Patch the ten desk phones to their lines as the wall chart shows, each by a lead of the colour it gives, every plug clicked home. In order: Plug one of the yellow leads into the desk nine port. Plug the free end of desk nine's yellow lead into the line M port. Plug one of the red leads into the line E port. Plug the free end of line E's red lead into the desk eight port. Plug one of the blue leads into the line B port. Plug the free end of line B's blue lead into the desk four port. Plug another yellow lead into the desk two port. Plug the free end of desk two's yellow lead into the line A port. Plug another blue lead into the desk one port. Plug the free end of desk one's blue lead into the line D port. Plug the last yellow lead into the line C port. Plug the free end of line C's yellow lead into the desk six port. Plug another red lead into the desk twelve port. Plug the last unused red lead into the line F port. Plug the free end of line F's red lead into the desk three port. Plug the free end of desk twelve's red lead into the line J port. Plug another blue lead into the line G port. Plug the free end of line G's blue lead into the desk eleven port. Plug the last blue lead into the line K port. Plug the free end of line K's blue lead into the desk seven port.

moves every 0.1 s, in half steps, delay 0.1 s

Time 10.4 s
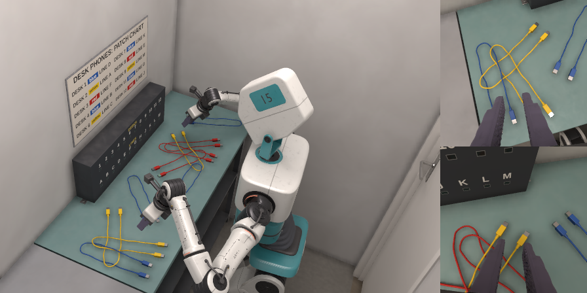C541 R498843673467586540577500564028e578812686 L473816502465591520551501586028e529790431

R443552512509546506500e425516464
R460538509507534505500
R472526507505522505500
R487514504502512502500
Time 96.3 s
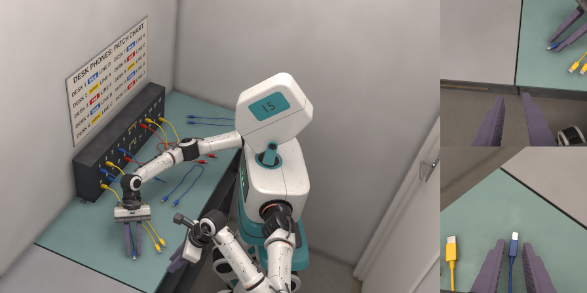C541 R464863504511582444402500481028e506813598 L500814461460592506516500599028e577789415

hold
hold
hold
hold
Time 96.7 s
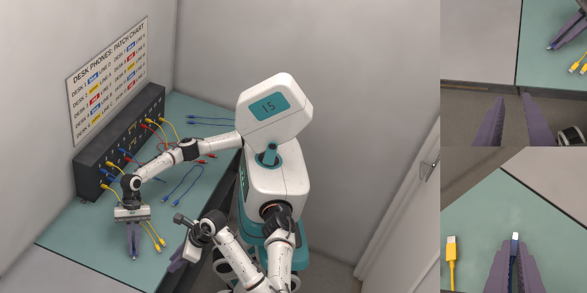C541 R464863504511582444402500481011e506813598 L500814461460592506516500599028e577789415

hold
R500476502 L491506517495512503496
R501454508501504496500 L479512537489526506500
R498442534503512484500e490468523 L465516555484540509500
R495442562504522468500e490468535 L457520567481552513500
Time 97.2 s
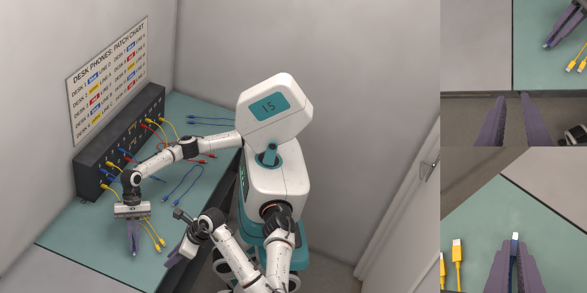C541 R464855507512582444401505486011e505809601 L495816469458590507533508594024e572788416

R494450588502532456500 L453524579481560517500
R495458603502536447500 L449524586482564521500
R494462609498538443500 L446524592485566524500
R493462604494538444500 L446524592487566526500
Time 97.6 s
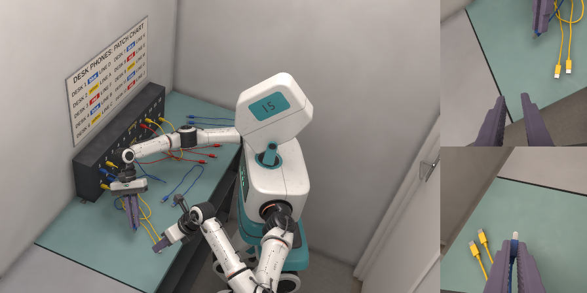C541 R463845528526575439410541512011e504808614 L484822487450585517570527566024e561788419

R491466592491534451500 L448524592491566527500
R492470576489528459500 L450522592495568528500e465510516
R494478554491520470500 L450522592496568530500
R495486536493512480500e505498527 L450522594500568531500
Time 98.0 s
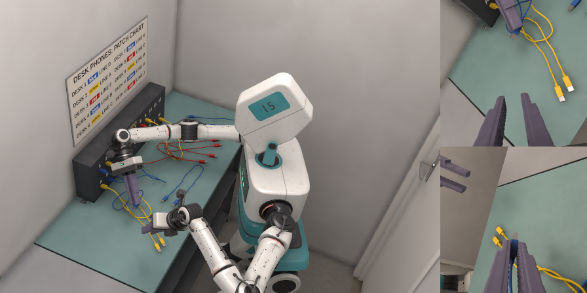C541 R461838545532561427431567526011e506811626 L473827508448576539585547523024e552791422

R499494518498506491500e501496516 L452524595505568529500
L455520591507566528500
L461518580509558526500
L467514567510548522500
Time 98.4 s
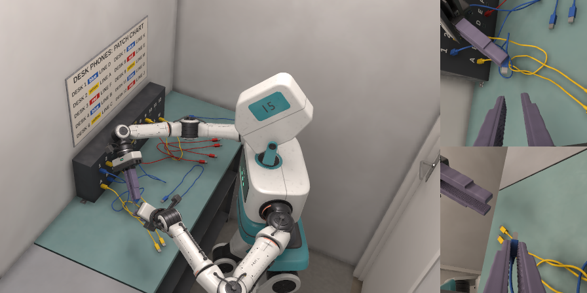C541 R461838548533559426434570527011e506810629 L464832528460565565576563484024e541798429

L477510549509536516500
L486506532506524509500
L493502515503512505500
hold
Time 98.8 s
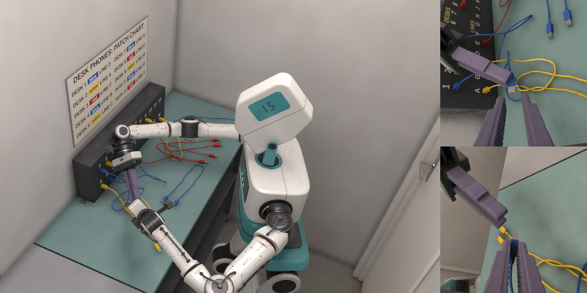C541 R461838547533559426434570527011e506810629 L461834535469559574567569473024e536803433

hold
L494508509
L490518519502498502500
L489520524
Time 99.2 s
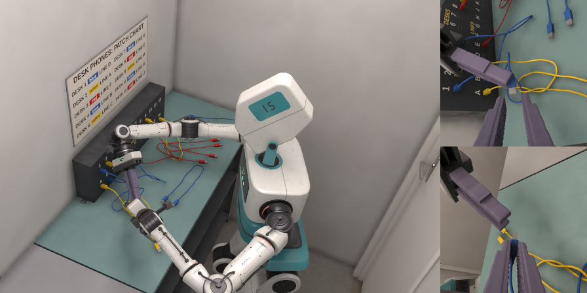C541 R461838547533559426434570527011e506810628 L459836538468558575566570474024e534804435

L492518523502500502500e488502512
L493514517502500502500
L494510513502498502500
hold
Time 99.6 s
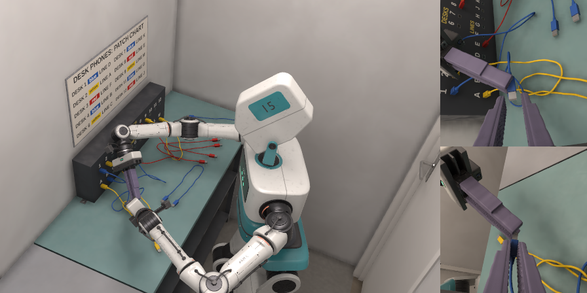C541 R461838547533559426434570527011e506810628 L458839542467557575565572475024e532805437

hold
hold
L500500500500500500476
hold
hold
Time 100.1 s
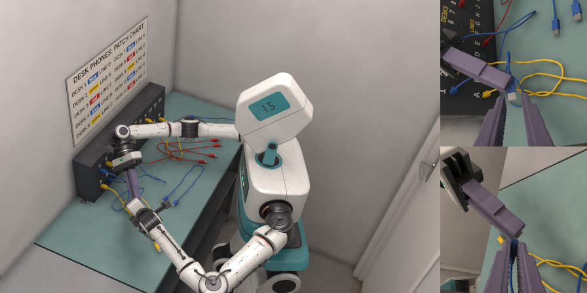C541 R461838547533559426434570527011e506810628 L458839542467557575565572475018e532805437

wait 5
R500498500500500500517
hold
hold
hold
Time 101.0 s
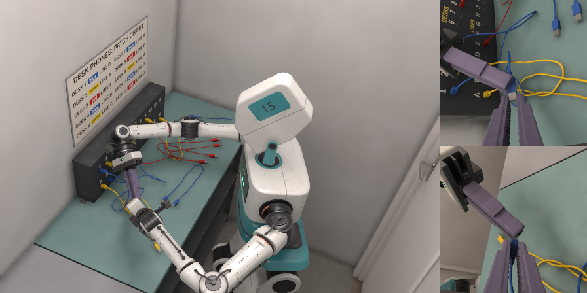C541 R461838547533559426434570527011e506810628 L458839542466556575565572475011e532805437

hold
hold
R500500502503500507500 L500498500497500493500
R500500500509500520500 L500500500493500480500
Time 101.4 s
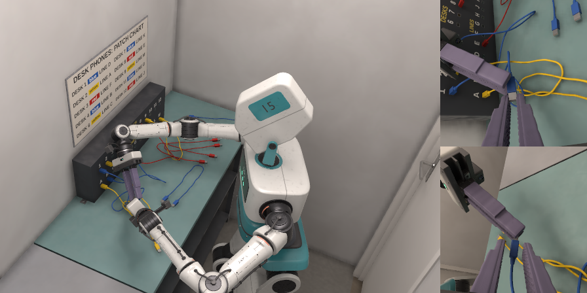C541 R461837547532560426433569527028e506810629 L458839542468558575567570474011e532805437

R500500500515500537500 L500502500487500463500
R502502502521500553500 L500502500479500447500
R502500502523500561500 L502502498474502440500
R502500502523500561500 L504500499475502438500
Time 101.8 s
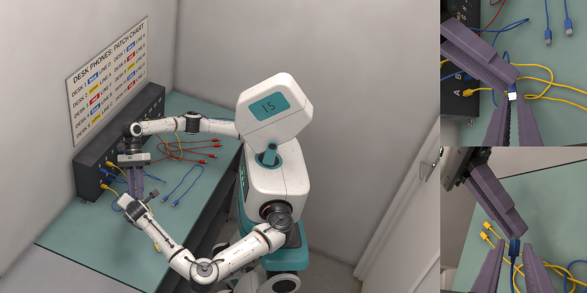C541 R461838548510575435416541534028e508809637 L458840542488573568584544468011e524800445

R502500500520498555500 L504500499478500445500
R502498500517498542500 L502500500481500458500
R502498500511500528472 L502500500487500473500
R502500500506500513500
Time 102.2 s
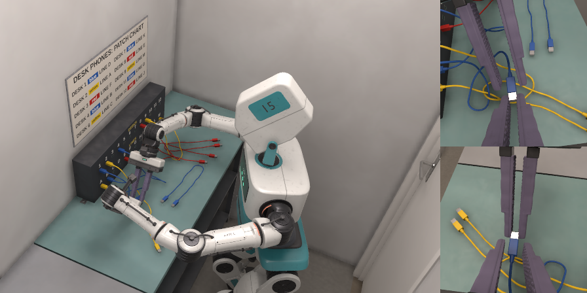C541 R461837548479582447407500537028e511805645 L459839542520581555593503463011e512793470

L498500498498498498500
R500500498 L498500498
hold
hold
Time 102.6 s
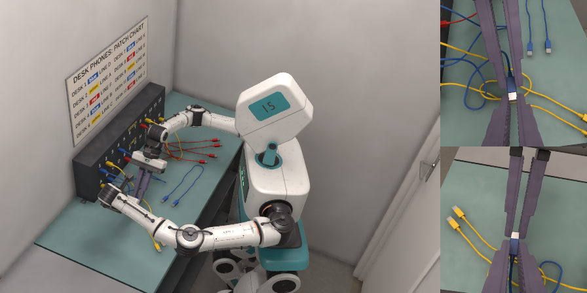C541 R461837548478582448407498537013e511805645 L459839542520581555593501463011e512793471

hold
hold
L500500500500500500517
hold
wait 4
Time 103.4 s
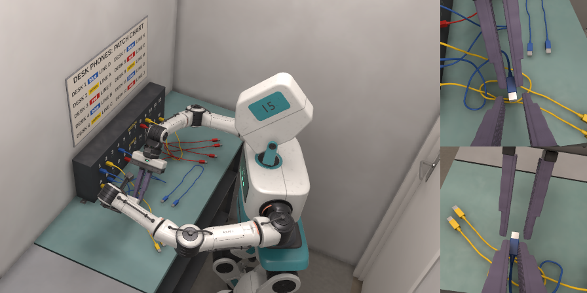C541 R461837548478583448407499537013e511805645 L459839542520581555593501463028e512793471

L497492493e500488500
Re501494504 L493474480
L499462463498490502500
L513460441496470501500
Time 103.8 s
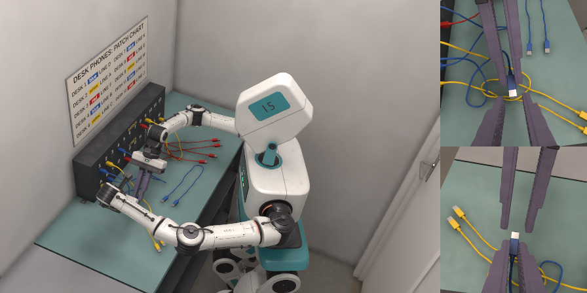C541 R461837548478583448407499537013e511805645 L458836539520581555593501464028e512791471

R499498506500504500500 L529464422496454501500
R498494520500516500500 L540470414496446499500
R495490536500530500500 L549476413494440499500e593476381
R494484556500544500500 L554478408492434499500
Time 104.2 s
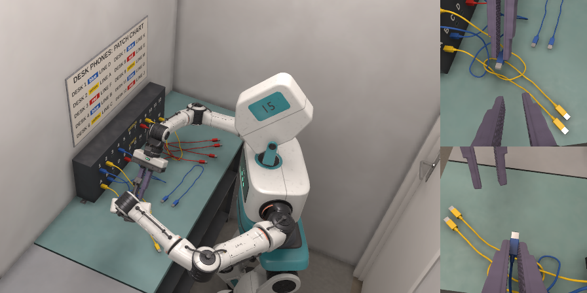C541 R461836552472582451412499548013e512804649 L466828519495584554600502506028e529786440

R492480574500556500500 L557476401492432497500
R492476586500566500500 L557476399493432495500
R491476592498570500500 L557476399493432493500
R493476594498572500500 L558478397495432493500
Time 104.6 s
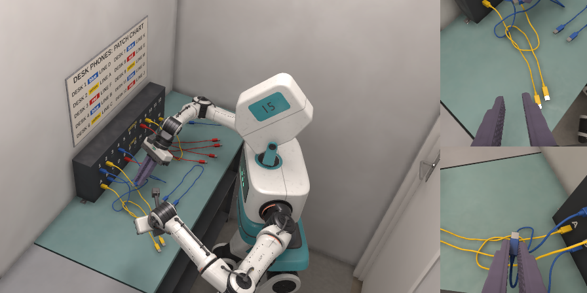C541 R459831570452582468444499583013e518800658 L479822497471587541583501556028e553784423

R494476597500572498500e510470514 L558478395495432493500
R494476597502572498500 L558476395494432491500
R496474597500574500500 L558476397494434489500
R498476597500574500500 L552480408496440491500
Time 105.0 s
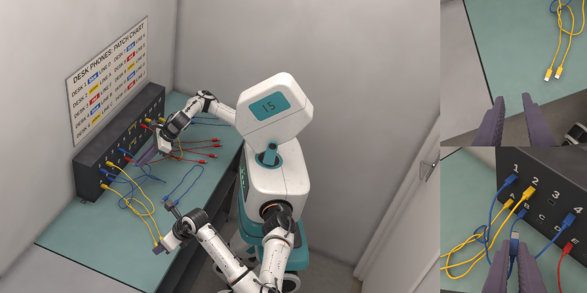C541 R458826589443582494489500599013e519796660 L490818477460589523550500587028e568785417

R499486591502568500500e499470496 L544484425497452493500
R492526574502552500500e505482505 L533488445497466493500
R478566555500534500500e508512512 L521492463499476494500
R456592539500516500500 L509496483
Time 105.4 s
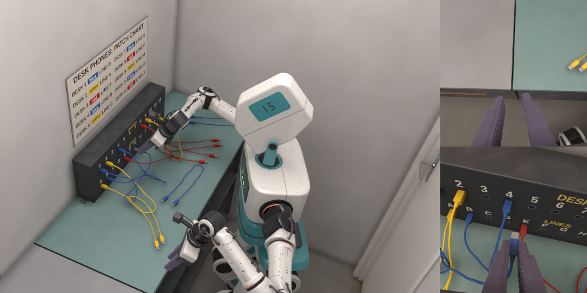C541 R456830608446581521536500593013e520793661 L499814462459591508517500598028e578788415

R441596520
R443576491
R453550469
R470536466
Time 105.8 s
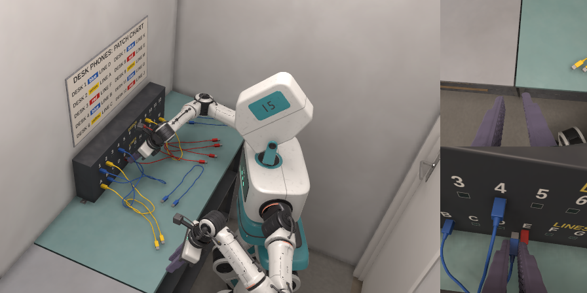C541 R445846609447581523538499592013e519800659 L499814462460591507516500599028e578788415

R487530473
R494516487
hold
R500500498
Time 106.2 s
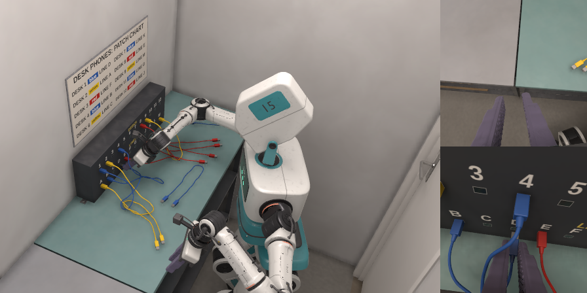C541 R442851605446581522538500593013e516803655 L499814461460591507517500599028e578788415

hold
hold
R496500499
R492502501
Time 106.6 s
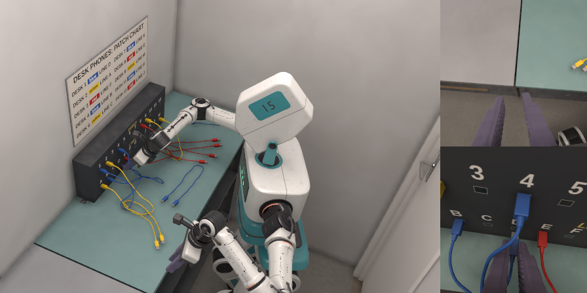C541 R442851605446581522537500593013e516803655 L499814461460591507517500599028e578788415

R490502500
R489500502
R489500504
R489498506
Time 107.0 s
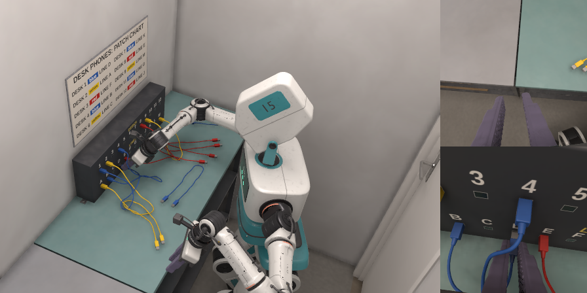C541 R440851605446581522537500593013e516803654 L499814461460591507517500599028e578788415

R487500506
R485500505
R483500505
R483500505
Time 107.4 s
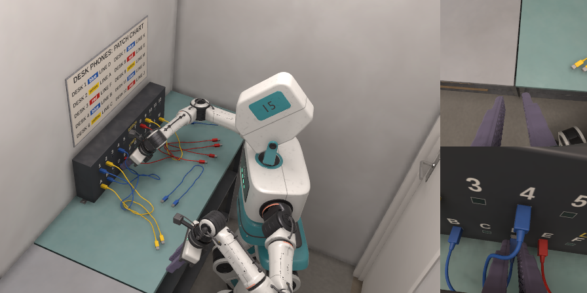C541 R439851606447582522537499593013e515803654 L500814461460591507517500599028e578788415

R479500506500500502500e498490500
R476500508e498490500
R476500510
R478500508
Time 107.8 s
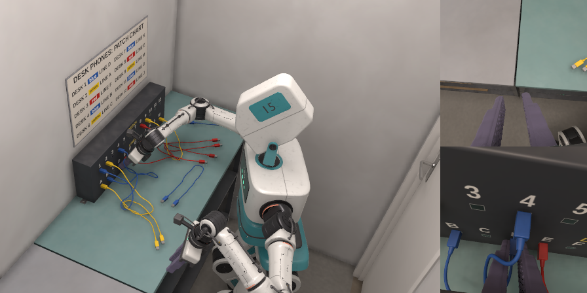C541 R438851606448583522537499593013e515801653 L500814461460591507517500599028e578789415

hold
hold
R489502502501500506510
R500502500501500506515
R502502498
